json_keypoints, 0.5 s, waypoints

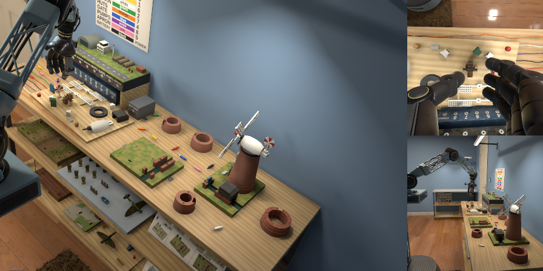R 688 515 200, -12 7 -99, 6 100 6, 33, tips 0 -30 175, 30 26 178, 0 26 178, -30 26 178. Base. Camera -250 -865 1106, 70 41 -58, 60 -78 18
{"arm": {"points": [702.9, 506.3, 319.0, 686.7, 488.2, 198.5, 689.8, 540.8, 201.8], "thumb": [0.0, -30.4, 175.4], "index": [30.3, 25.7, 177.7], "middle": [0.0, 25.7, 177.7], "ring": [-30.3, 25.7, 177.7]}, "base": [0.0, 0.0, 0.000]}

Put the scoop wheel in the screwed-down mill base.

{"arm": {"points": [735.2, 498.8, 294.8, 718.2, 481.2, 174.2, 721.7, 535.1, 178.1], "thumb": [0.0, -30.2, 176.3], "index": [30.3, 27.5, 178.6], "middle": [0.0, 27.5, 178.6], "ring": [-30.3, 27.5, 178.6]}}
